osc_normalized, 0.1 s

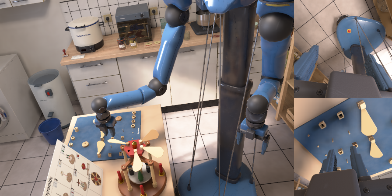R 499 -396 144, -12 -15 -98, 44 -90 8, 30. L 220 235 175, 0 0 -100, 0 -100 0, 94. Base. Camera 1005 470 1008, -56 -60 -57, -65 75 -14

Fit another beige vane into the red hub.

[0.001, -0.125, -0.076, -0.023, 0.085, 0.074, 0.37, 0.000, 0.000, 0.000, 0.000, 0.000, 0.000, -1.00, 0.000, 0.000, 0.000]
